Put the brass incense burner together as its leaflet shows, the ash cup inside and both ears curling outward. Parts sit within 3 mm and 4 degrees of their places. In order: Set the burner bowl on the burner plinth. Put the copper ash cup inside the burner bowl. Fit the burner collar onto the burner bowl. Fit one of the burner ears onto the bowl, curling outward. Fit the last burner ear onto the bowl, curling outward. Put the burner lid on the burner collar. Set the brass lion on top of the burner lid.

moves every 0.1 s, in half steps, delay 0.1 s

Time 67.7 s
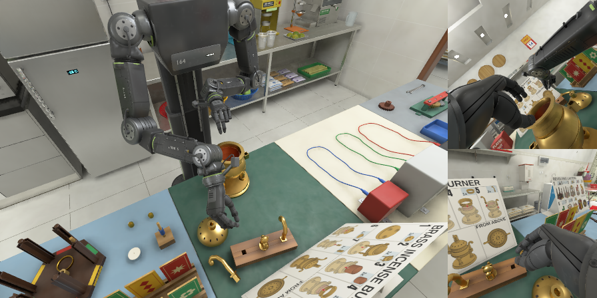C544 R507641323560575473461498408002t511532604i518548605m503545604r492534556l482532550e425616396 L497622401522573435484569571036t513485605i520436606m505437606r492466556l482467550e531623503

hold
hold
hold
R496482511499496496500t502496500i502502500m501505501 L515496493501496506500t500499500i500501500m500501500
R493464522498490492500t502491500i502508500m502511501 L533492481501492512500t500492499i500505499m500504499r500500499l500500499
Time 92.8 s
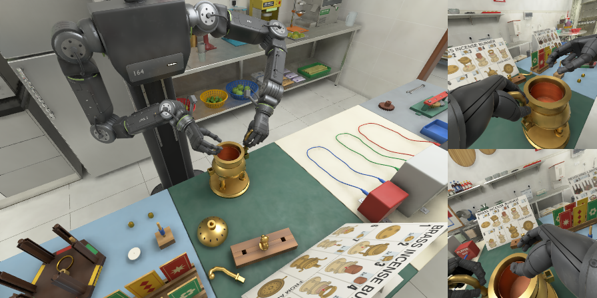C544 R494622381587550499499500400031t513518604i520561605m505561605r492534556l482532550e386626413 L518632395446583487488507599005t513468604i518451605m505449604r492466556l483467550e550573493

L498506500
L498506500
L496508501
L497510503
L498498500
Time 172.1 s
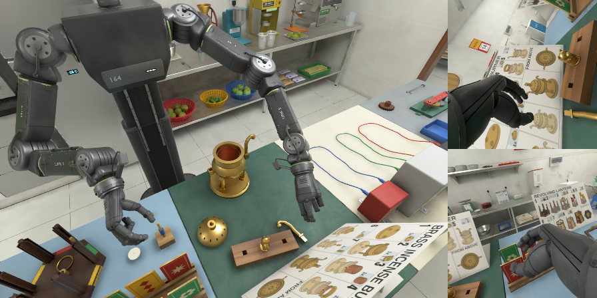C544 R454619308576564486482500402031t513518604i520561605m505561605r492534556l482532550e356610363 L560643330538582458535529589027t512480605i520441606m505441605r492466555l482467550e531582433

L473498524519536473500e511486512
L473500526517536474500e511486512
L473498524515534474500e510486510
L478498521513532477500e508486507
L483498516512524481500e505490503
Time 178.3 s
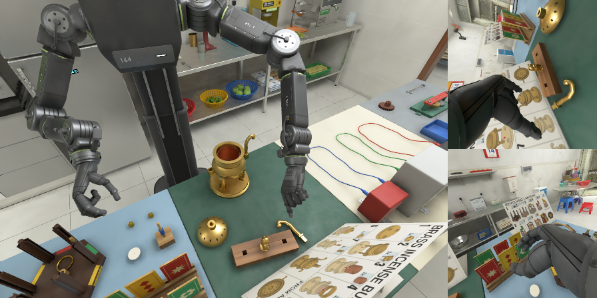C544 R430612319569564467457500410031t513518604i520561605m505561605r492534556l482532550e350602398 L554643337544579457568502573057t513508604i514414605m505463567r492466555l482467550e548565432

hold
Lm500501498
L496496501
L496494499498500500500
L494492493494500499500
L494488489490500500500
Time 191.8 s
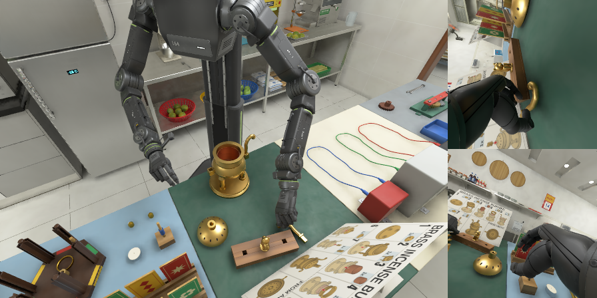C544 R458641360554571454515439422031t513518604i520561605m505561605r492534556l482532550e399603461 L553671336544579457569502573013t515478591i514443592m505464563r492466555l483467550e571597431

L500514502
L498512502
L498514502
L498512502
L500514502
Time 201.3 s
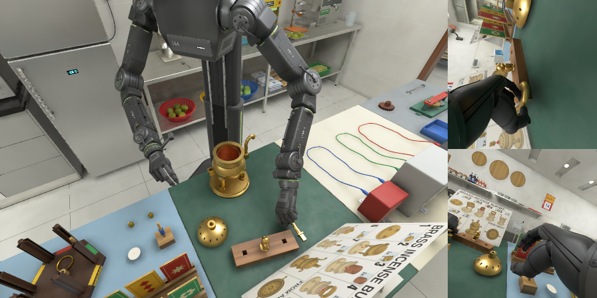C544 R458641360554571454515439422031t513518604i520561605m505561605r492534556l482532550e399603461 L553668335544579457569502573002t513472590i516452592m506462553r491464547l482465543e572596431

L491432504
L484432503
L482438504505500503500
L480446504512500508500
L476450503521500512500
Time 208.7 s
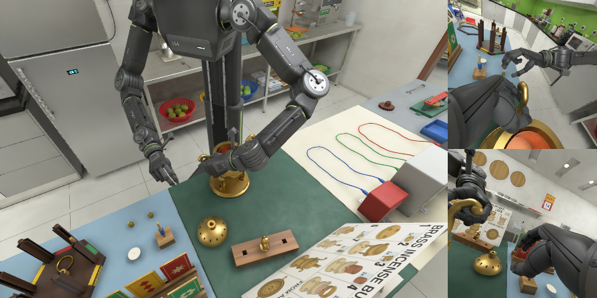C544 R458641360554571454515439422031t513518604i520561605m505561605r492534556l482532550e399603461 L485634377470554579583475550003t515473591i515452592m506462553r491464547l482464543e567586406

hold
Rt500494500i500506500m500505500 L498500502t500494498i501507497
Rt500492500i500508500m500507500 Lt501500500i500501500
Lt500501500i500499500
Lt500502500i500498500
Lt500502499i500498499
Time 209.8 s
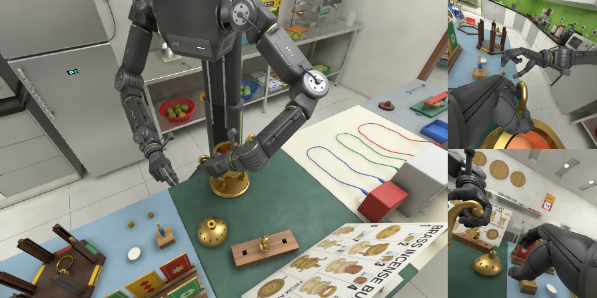C544 R458641360554571454514439422046t513510604i520568605m505568605r492534556l482532550e399603461 L485635377470554578583475550013t514479590i514444592m506464557r492465550l481466545e567586406

Lm500500504r500500502l500500501
Ll500500501
Lr500500502
Lr500500502l500500501
R494498501502502500500 L502496500l500500501
R484496501505506497500 L505494493l500500501
R469492499511512495500 L506492482r500500501
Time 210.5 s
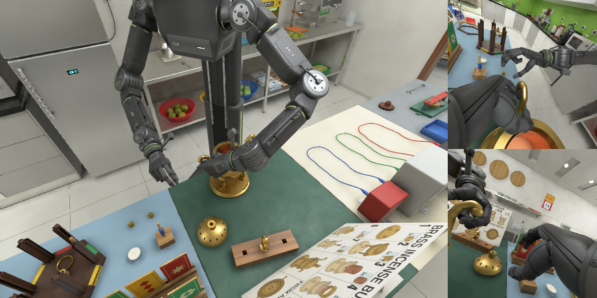C544 R458641360554571454514439422046t513510604i520568605m505568605r492534556l482532550e399603461 L485635376470554578583475550013t514479591i514443592m506464562r492466554l481466548e567586406

R452488498519520492500 L509490474l501500501
R438486495524526489500 L509482465r500501501
R425484494528532486500 L513472456
R419484493531534485500 L512460452500496500500l500501501
R414482492531534485500 L510454451498488498500
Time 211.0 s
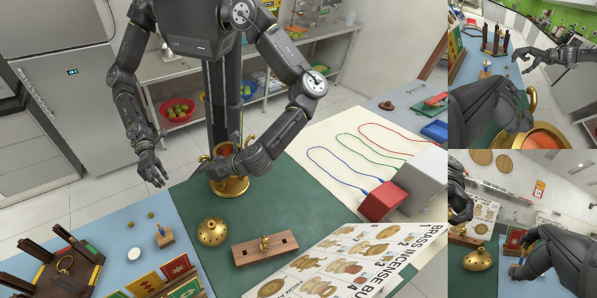C544 R447639358552574456498450413046t513510604i520568605m505568605r492534556l482532550e392599461 L487632370470554578583475550013t514478591i514443592m506464562r492466556l482467549e565586404

R414482492533534484500 L504458454495478497500
R414482492533534484500 L497468458491466496500
R414482492534536486500 L491478461489458494500
R414482492534536486500 L488484464487452495500
R414482492534536486500e463440480 L486488466487450495500
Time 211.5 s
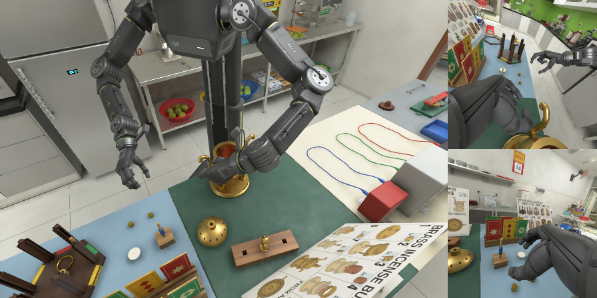C544 R430636357550577461472472408046t513510604i520568605m505568605r492534556l482532550e382590460 L487625360457558569572475565013t514478591i514443592m506464562r492467556l482467550e567582402

R414482490532534487500e465438479 L486490466487450495500
R421482493530532487500 L484490467487450495500e523472503
R431486493526528488500 L484492465487450495500
R446488496521522491500 L484490465487448495500
R463492498515516493500 L482490467487448495500
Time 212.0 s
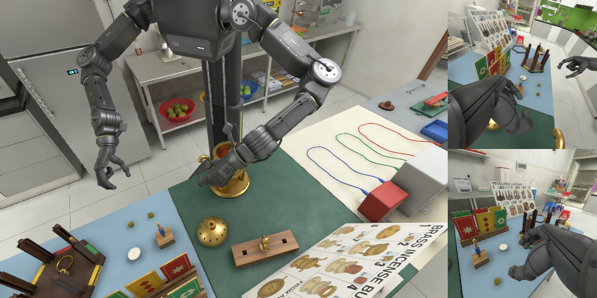C544 R414633355549580467449496414046t513510604i520568605m505568605r492534556l482532550e375579456 L483624351439566544541480589013t514478591i514443592m506464562r492467556l482467550e573576404

R478492501 L483490469487450495500
L481490469487450495500
L481490467487450495500
L480490465485450495500
R498500502 L480490465485448495500
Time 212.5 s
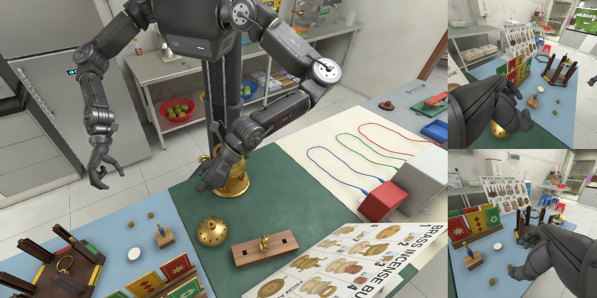C544 R411633354550581468446500416046t513510604i520568605m505568605r492534556l482532550e374577456 L479623343432571516510487599013t514478591i514443592m506464562r492467556l482467550e572580405

L482492465487448495500
L482492465487448495500
L482494465487448495500
L483494469489452494500
L486494474491460496500
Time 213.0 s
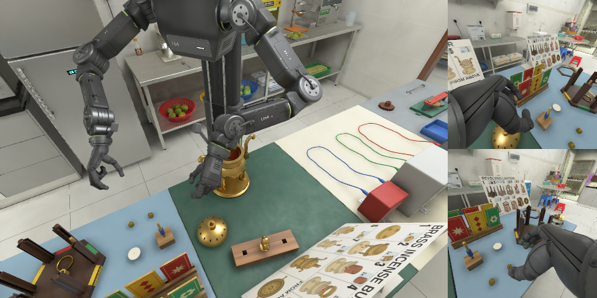C544 R411633354550581468446500416046t513510604i520568605m505568605r492534556l482532550e374577456 L476622335434574487476496597013t514478591i514443592m506464562r492467556l482467550e561594408

L490496484493470495500
L494498489495480497500
hold
L498500498498494498500
hold
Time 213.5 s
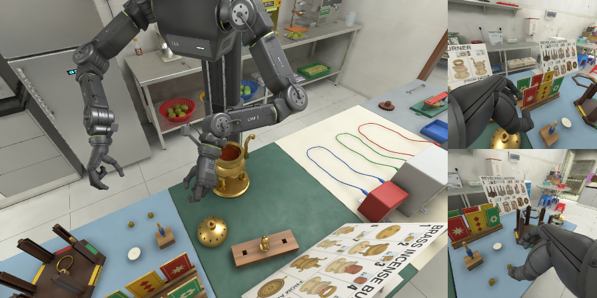C544 R411633354550581468446500416046t513510604i520568605m505568605r492534556l482532550e374577456 L474621332438574476463499593013t514478591i514443592m506464562r492467556l482467550e555599409

hold
hold
hold
B500500503
L501498504 B501499513
B503497527
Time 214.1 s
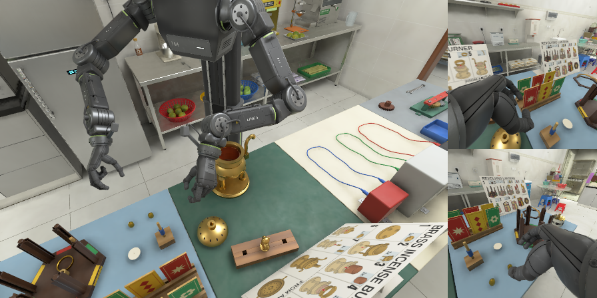C544 R412633354550581468447500416046t513510604i520568605m505568605r492534556l482532550e374577455 L475621332438574474462500592013t514478591i514443592m506464562r492467556l482467550e554599409

B504495542
B505494555
B506494565
B507493572
B508493577
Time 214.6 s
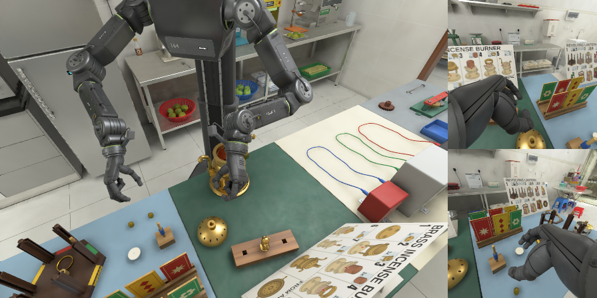C544 R433633342555581478462500407046t513510604i520568605m505568605r492534556l482532550e378577438 L500621332444574464446500584013t514478591i514443592m506464562r492467556l482467550e563599421

B508492579
B507493577
B506493572
B506494564
B505494553
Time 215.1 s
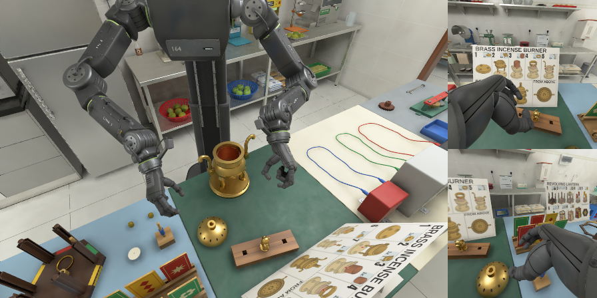C544 R472633333559581494491500400046t513510604i520568605m505568605r492534556l482532550e393577406 L539621342456574449424500565013t514478591i514443592m506464562r492467556l482467550e574599447

B504496540
B503497526
B501499512
hold
hold
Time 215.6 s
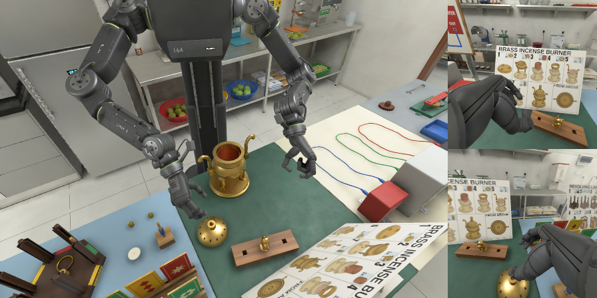C544 R484633332559581499499500400046t513510604i520568605m505568605r492534556l482532550e399577398 L549621346461574446419500559013t514478591i514443592m506464562r492467556l482467550e576599454

hold
hold
hold
R498520502
R500546502
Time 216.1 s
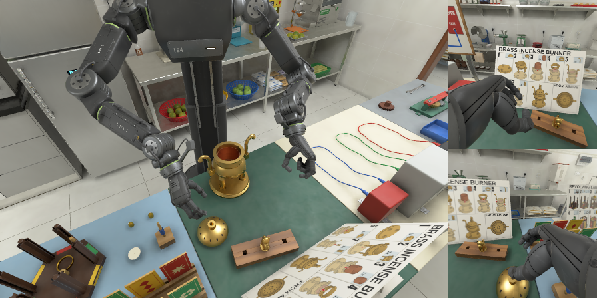C544 R484633332559581499499500400046t513510604i520568605m505568605r492534556l482532550e399577398 L549621346461574446419500559013t514478591i514443592m506464562r492467556l482467550e576599454

R500580502
R502602502
R504608501
R507604503
R511588504
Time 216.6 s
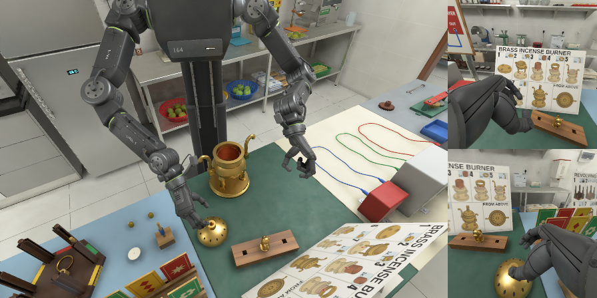C544 R485651332559581500499500400046t513510604i520568605m505568605r492534556l482532550e407586401 L549621347461574446419500559013t514478591i514443592m506464562r492467556l482467550e576599454

R513572503
R513554503
R511540502
R507524503
hold
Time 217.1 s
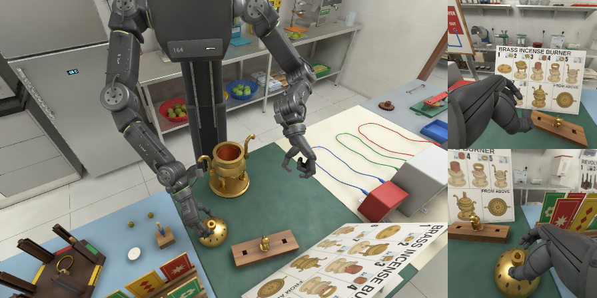C544 R487662332559580499499500400046t513510604i520568605m505568605r492534556l482532550e417591404 L549621347461574446419500559013t514478591i514443592m506464562r492467556l482467550e576599454

hold
hold
hold
Rt501508500i498494500m498494500
Rt502517500i498493500m498493501
Ri499493500m499493501
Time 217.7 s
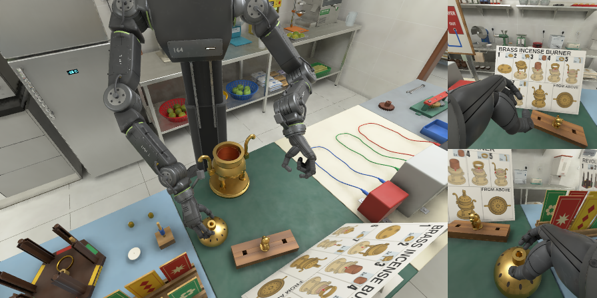C544 R487663332559581499499500400035t514517604i518564605m503564605r492534556l482532550e418591404 L549621347461574446419500559013t514478591i514443592m506464562r492467556l482467550e576599454

Ri499492500m500492500
Rt500508500i500492500m500491499
Rt500511499i500493500m500492499
Rt501514497i500492499m500491498
Rt501516496i499491499m500490498
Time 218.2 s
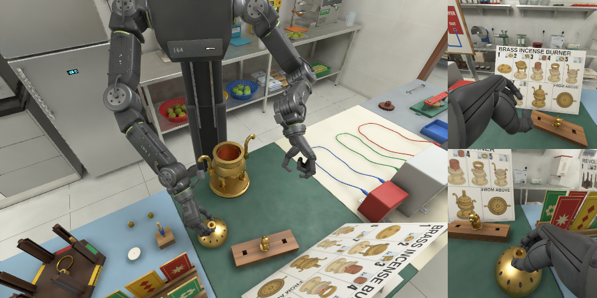C544 R487663332559581499499500400020t514525606i518558606m503558606r492534556l482532550e418591404 L549621347461574446419500559013t514478591i514443592m506464562r492467556l482467550e576599454

Rt500514496i499490498
Rt499513496
Rt499512497
Rt499511497
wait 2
R499490504
R499480504
R498470502e481482488
R498462502500500500500t499508497e479480486
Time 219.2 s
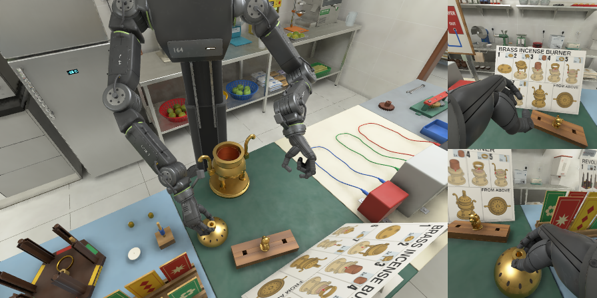C544 R487662332559581499499500400020t512523606i518556606m503555607r492534556l482532550e416590403 L549621346461574446419500559013t514478591i514443592m506464562r492467556l482467550e576599454

R497464503t500511495
R497464505t501514495
Rt502519494
R499484504t503524492
hold
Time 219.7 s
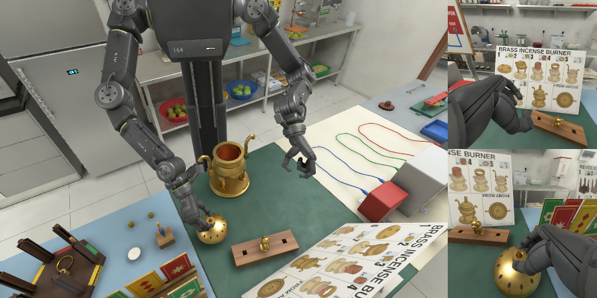C544 R487656332559581499499500400020t511522605i518554606m503554607r492534556l482532550e412588402 L549621347461574446419500559013t514478591i514443592m506464562r492467556l482467550e576599454

hold
hold
hold
Lt500502503i500496504m499500504
Lt500510511i500487512m499497519
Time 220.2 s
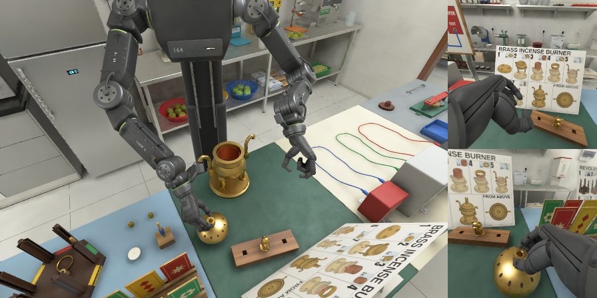C544 R487656332559581499499500400019t512526604i518557607m502557607r492534556l482532550e412588402 L549621347461574446419500559013t514479591i514443592m506464562r492467556l482467550e576599454

Lt501523514i502476513m499478536
Lt499526509i505475506m500458536
Lt498521502i505485501m501452522
Li504492499m501469507
Lt499505499m501484501
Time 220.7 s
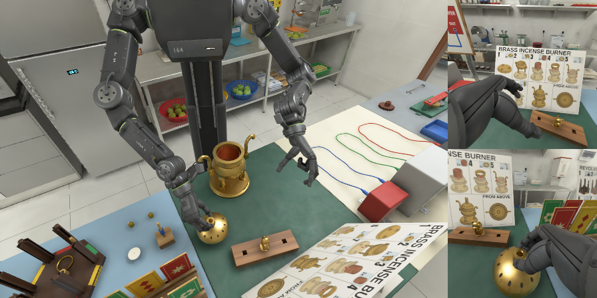C544 R487656332559581499499500400019t512526604i518557607m502557607r492534556l482532550e412588402 L549621347461574446419500559081t513508604i519412605m505416606r492467556l482467550e576599454

Lm500494500
hold
R498490502 L495502497t500495501i500505500m500505499
R498478502 L487508487t500490501i500510500m500512499
R498460502 L477518472t500488501i500511500m500512500
R499442504 L467528454t500488500m500512500
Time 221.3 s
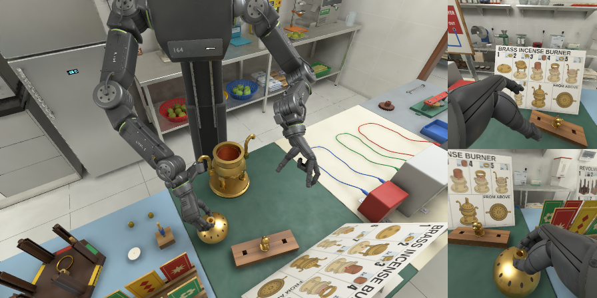C544 R487654332559581499499500400019t512526604i518557607m502557607r492534556l482532550e411587402 L548622345461574446419500559070t513503605i520421606m505419605r492467556l482467550e574600453

R503426512500496500500 L456536440t500489500i500508500
R509412521500488500500 L447546428t500495500i500504500m500505500
R517400531498480502500e461438472 L446552424t500496500i500504500m500504500
R524386542498472502500e462422465 L447556428500502500500t500499500i500499500m500501500
R530378555497466503500 L456554440t500494500i500501500m500502500r500500499l500500499
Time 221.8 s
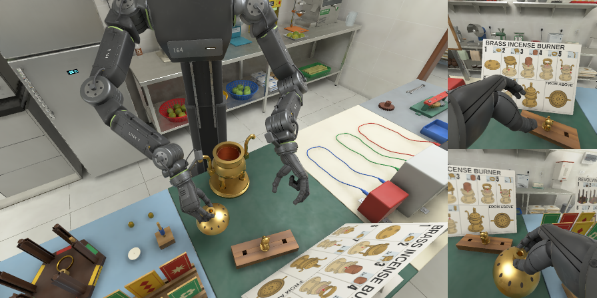C544 R489639334558581502505499400019t512526604i518557607m502557607r492534556l482532550e403579398 L540631332460574446419500559049t513491605i520429606m505430605r492467556l482467550e562604441

R533378568498462502500 L466548456t500499500r500499500l501500500
R535388582498462502500 L478538474t500496500i500502500m500503500
R533406595499462504500 L487522488t500501500i500502500m500501500
R533422603499464504500e483448487 L495510497
R532440610497464505500e488458490
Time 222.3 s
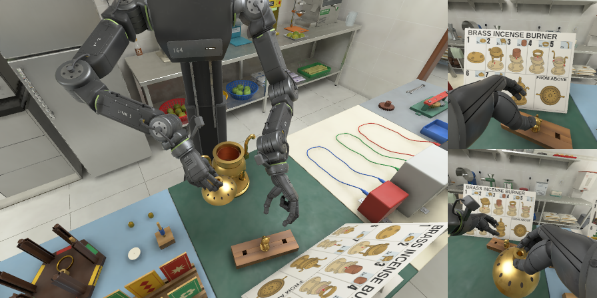C544 R495620346555583512525498403019t512526604i518557607m502557607r492534556l482532550e398568395 L535639325460574447420500560044t513488605i520431606m505432605r492466556l483467550e555605436

R531454612498466502500e492470493
R526468611498468502500e497478495 Lt500501500r500501500
R521482606498472502500
R515496597
R509506586
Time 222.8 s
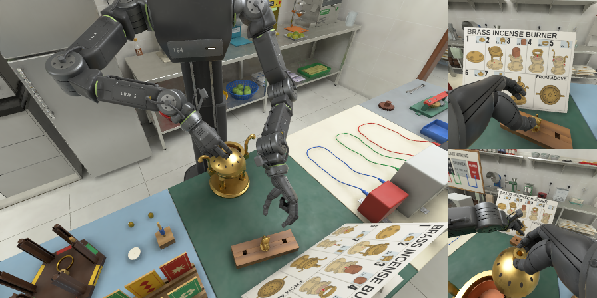C544 R501611369548584523547497412019t512526604i518557607m502557607r492534556l482532550e395563394 L534639325460574446420500560045t513490605i519431606m505432605r492467556l483467550e555605435

R505514579
R501518569
R499520560
R499516543
R498510527
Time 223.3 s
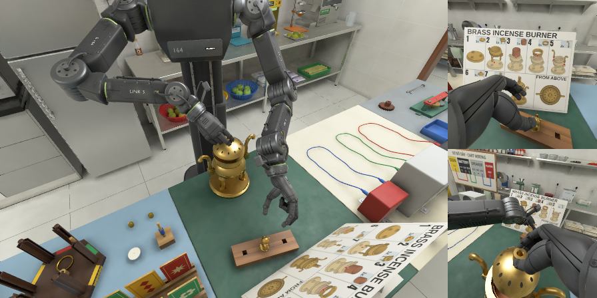C544 R502615383548585524549497413019t512526604i518557607m502557607r492534556l482532550e394570397 L535639325460574446420500560046t513490605i519431606m505432605r492467556l483467550e555605435

R499504513500498500500
hold
hold
hold
hold
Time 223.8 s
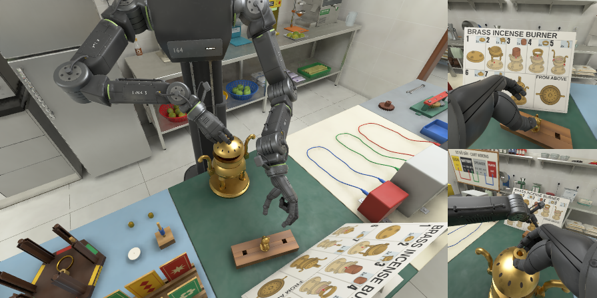C544 R502616385547585524550497413019t512526604i518557607m502557607r492534556l482532550e394571397 L535639325460574446420500559046t513490605i519431606m505432605r492467556l483467550e555605435

hold
L501498504
hold
hold
hold
hold
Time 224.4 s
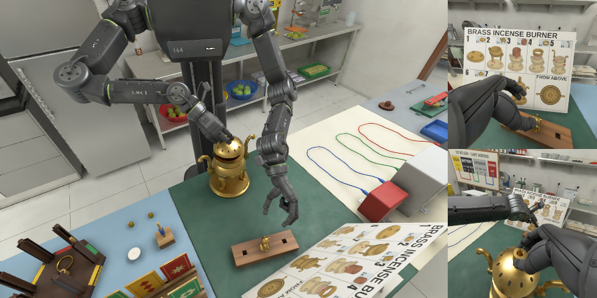C544 R502616385547585524550497413019t512526604i518557607m502557607r492534556l482532550e394571397 L535639325460574446420500560046t513490605i519431606m505432605r492467556l483467550e555605436

R498500502
R499506504
R499510504
R499512504498500498500
R498512502e502502502
R498510502e502500500
R498512502e502500500
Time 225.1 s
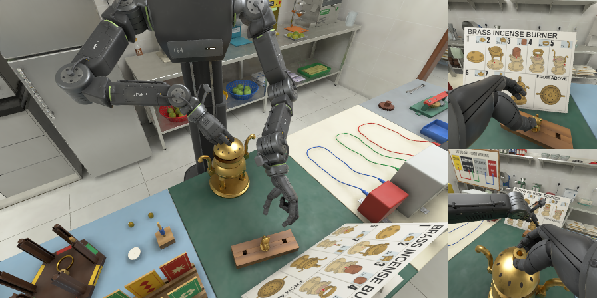C544 R502618385548585524550496414019t512526604i518557607m502557607r492534556l482532550e394572398 L535639325460574446420500559046t513490605i519431606m505432605r492467556l483467550e555605436

R498510502e502504502
R498512502
R498510502
R498508502
hold
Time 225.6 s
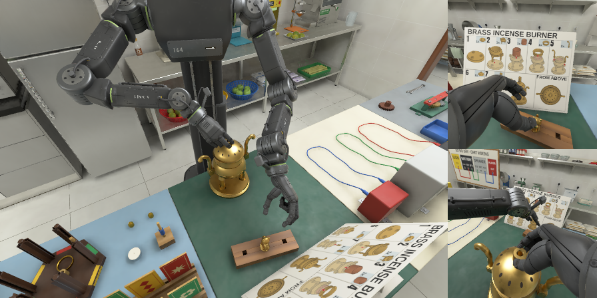C544 R502621385548585524550496413019t512526604i518557607m502557607r492534556l482532550e394573398 L535639325460574446420500560046t513490605i519431606m505432605r492467556l483467550e555605436

R498500502
hold
hold
Le514490491
L498496500e535474482
Le553456472
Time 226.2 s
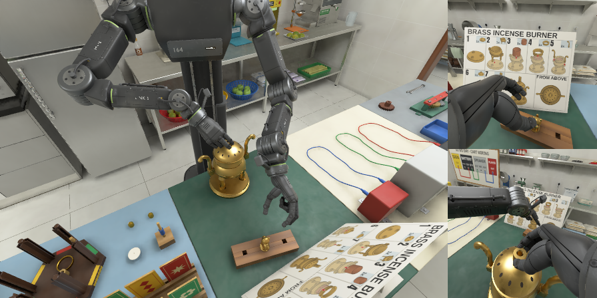C544 R502621385548584524550496414019t512526604i518557607m502557607r492534556l482532550e394574398 L535639325460574446420500559046t513490605i519431606m505432605r492467556l483467550e557604435

L498498502e562444466
Le559436462
Le555432459
Le546428459
Le538428457
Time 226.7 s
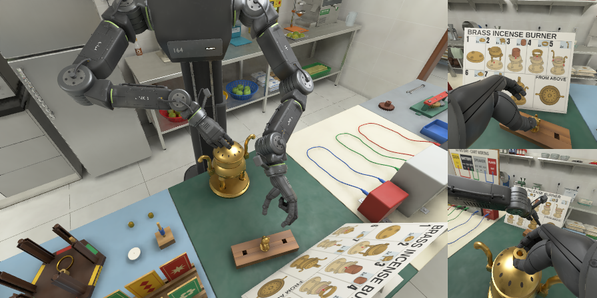C544 R502621385548585524550496413019t512526604i518557607m502557607r492534556l482532550e394574398 L534639325460574446420500559046t513490605i519431606m505432605r492467556l483467550e568592428

Le531428456
L503498503e522434458
Le514452470
hold
hold
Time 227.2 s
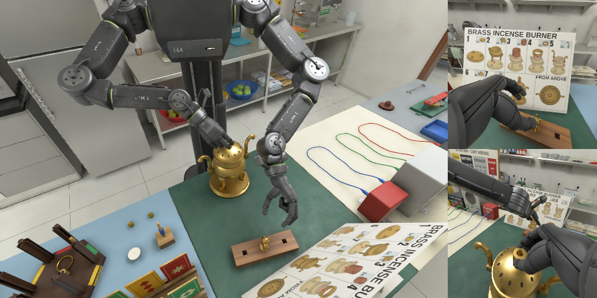C544 R502621385548585524550496413019t512526604i518557607m502557607r492534556l482532550e394574398 L535639325460574446419500559046t513490605i519431606m505432605r492467556l483467550e572581422

hold
L498498502
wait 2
R498500502t501510497i500495499m500495499 L493520495500496500500
Rt500501500i500499500m500499500 L487544488500494500500
Rt500499500i500501500m500501500 L479570480500488498500
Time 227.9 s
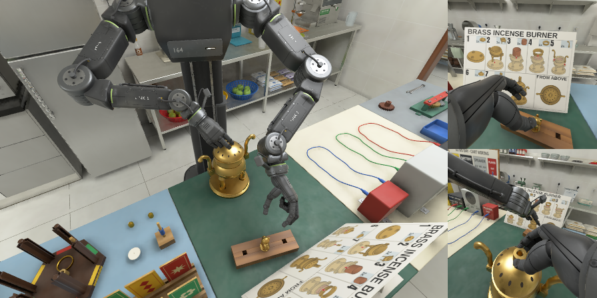C544 R502621385548585524550496413020t512525604i518558607m502557608r492534556l482532550e394574398 L534641324460574446419500559046t513490605i519431606m505432605r492467556l483467550e570582421

R498498502t500499500i500502500m500502500 L476586475500486498500e414544472
R497490503t500498500i499502500 L476586477e410542471
R494480501t500498500i499503500m500503500 L479578478500492500500e412534474
R491468498t501492500i500506499m501507499 L484564483e422526480
R489458496t501487500i501509499m502510498 L487554487
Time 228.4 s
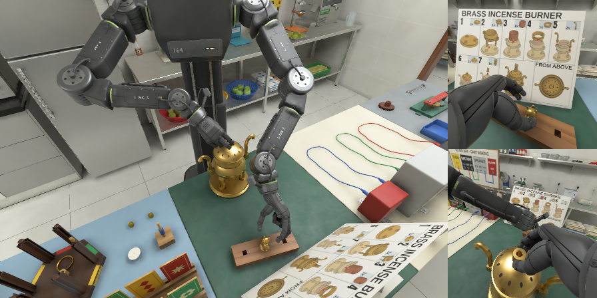C544 R502620385548585524550496413026t511522604i517561607m502561608r492534556l482532550e394572398 L531656319464574444415500553046t513490605i519431606m505432605r492467556l483467550e555590416

R482444494t501489500i502507499m502507498 L490542490
R475436487498504500500 L492532492
R461446472494514499500m501501499 L495520495
R447466456487526499500i501500500m501500500
R438486442481536498500
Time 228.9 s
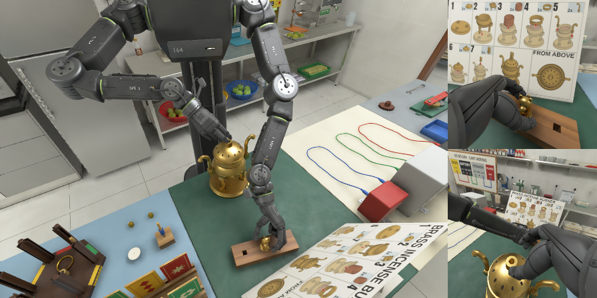C544 R497610382549585520547494412046t513510604i519569606m505569605r492534556l482532550e388567398 L529664317464574443415500553046t513490605i519431606m505432605r492467556l483467550e546592414

R435498437479542498500e459518529
R432502435479544498500
R432504435479544498500
R434504435477544499500
R434506433477546499500
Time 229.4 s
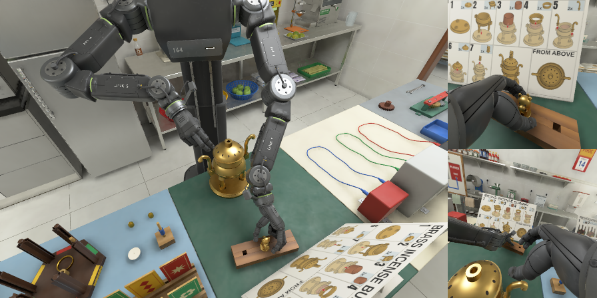C544 R484609368552585495521482404046t513510604i520569606m505569606r492534556l482532550e381571404 L529664317465574443415500553046t513490605i519431606m505432605r492467556l483467550e545592414

R434506433477546499500
R434506433477546497500e490524521
R434506433477546497500
R434508435477544497500
R434508435477544499500
